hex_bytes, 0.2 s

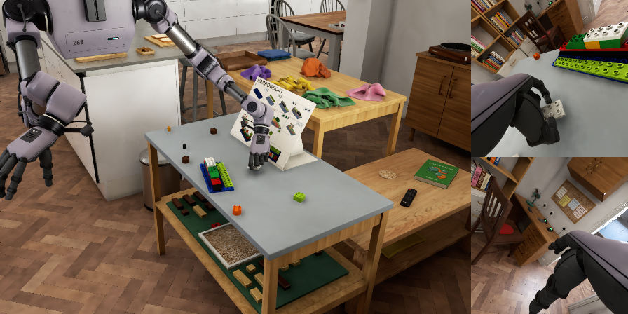R -473 529 855, -21 96 -20, -42 -27 -87, 96, tips 15 -12 123, 26 105 124, 5 106 125, -16 106 122, -40 102 103. L 87 849 1542, 1 100 0, 18 0 98, 15, tips 15 -25 108, 23 -66 109, 5 -44 65, -12 -41 58, -27 -38 53. Base. Camera 869, 0 46 89, 100 -1 0

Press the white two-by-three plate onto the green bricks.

8008008008008008000008008008008008008008008008008008008008008008009756DA709805808A96FEA8008008007FF8127FC800800800800800800800800800800800800
